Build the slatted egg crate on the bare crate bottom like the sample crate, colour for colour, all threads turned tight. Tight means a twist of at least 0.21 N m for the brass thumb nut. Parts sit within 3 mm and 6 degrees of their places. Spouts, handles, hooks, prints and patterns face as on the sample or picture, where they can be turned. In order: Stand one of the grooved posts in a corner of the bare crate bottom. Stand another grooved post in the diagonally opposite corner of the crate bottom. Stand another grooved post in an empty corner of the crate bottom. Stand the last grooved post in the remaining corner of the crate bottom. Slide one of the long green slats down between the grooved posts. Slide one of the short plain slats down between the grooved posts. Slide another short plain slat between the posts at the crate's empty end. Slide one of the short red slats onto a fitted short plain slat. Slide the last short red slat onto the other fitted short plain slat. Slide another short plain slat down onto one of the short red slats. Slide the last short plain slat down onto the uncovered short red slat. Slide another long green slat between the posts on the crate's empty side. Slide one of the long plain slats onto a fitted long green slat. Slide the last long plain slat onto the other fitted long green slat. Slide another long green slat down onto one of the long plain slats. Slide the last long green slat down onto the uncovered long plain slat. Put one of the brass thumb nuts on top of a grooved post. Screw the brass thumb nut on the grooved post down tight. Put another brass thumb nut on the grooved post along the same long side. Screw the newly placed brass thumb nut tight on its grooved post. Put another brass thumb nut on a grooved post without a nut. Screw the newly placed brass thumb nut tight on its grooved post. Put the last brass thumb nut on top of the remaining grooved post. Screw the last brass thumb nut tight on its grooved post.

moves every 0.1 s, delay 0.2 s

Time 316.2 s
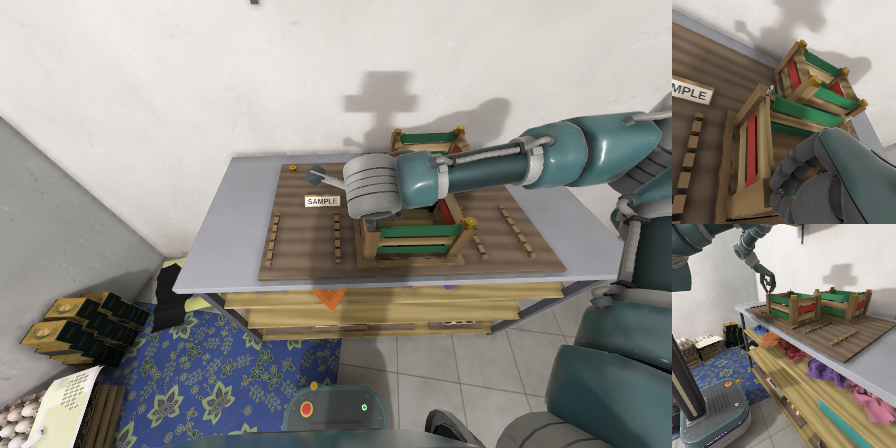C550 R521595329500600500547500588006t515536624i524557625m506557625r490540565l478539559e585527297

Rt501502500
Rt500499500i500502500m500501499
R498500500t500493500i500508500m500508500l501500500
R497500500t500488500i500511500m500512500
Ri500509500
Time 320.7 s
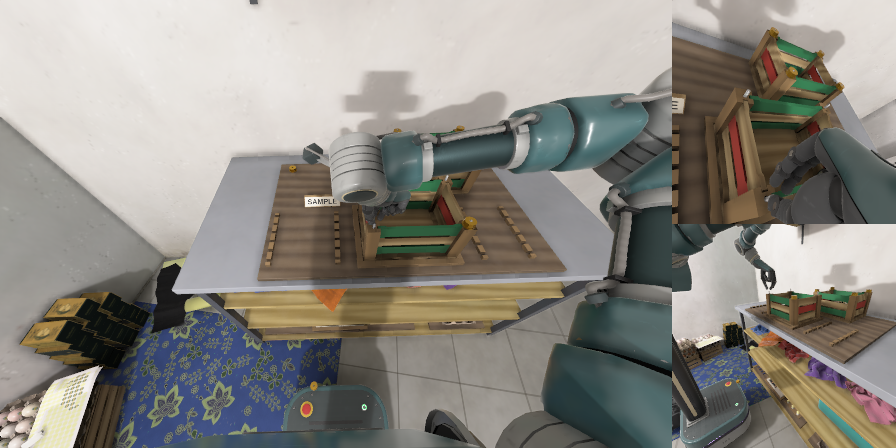C550 R521589330501600500564499577006t515536624i523557626m506557625r490540566l479539559e580524300

R499500498t500492500i500509500m500509500
R498500496t500489500i500512500m500512500
hold
hold
hold
Rt500499500
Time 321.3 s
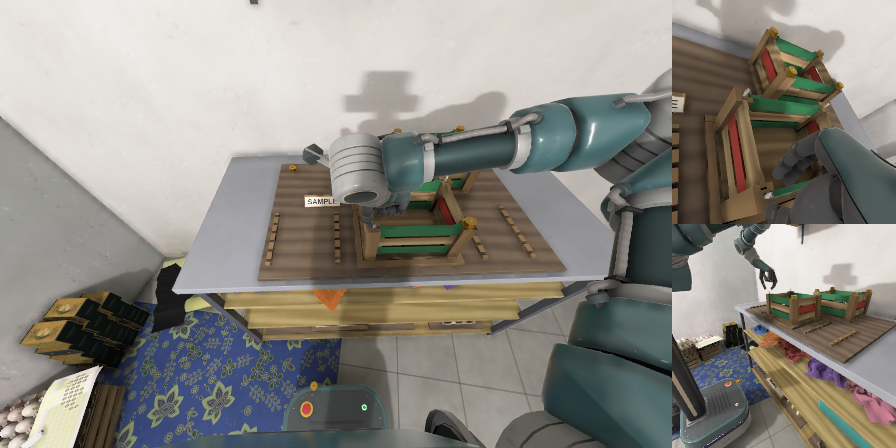C550 R521589329501600500564499577028t515526624i523569626m506569625r490540566l479539559e580524300

R499502500
R499503499
R499505499
R498506499
R498508499
R498509499
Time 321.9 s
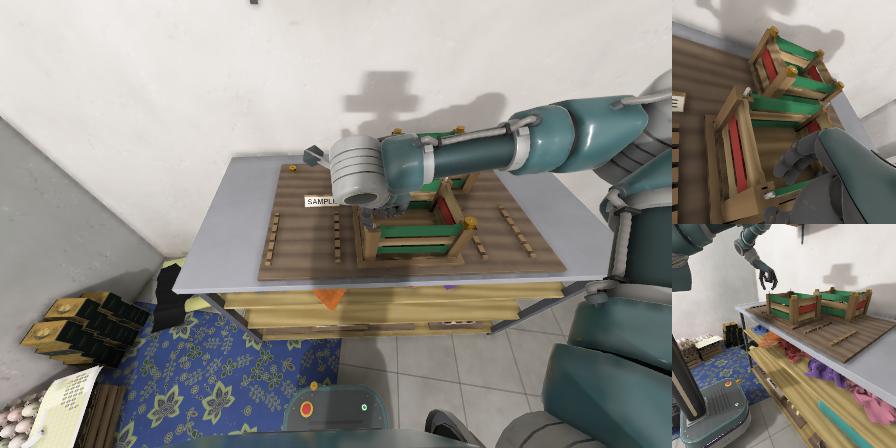C550 R521591329501600500564499577030t515524624i523569626m506570625r490540566l479539559e580525300

R499508500
R499507500
hold
R498502499
hold
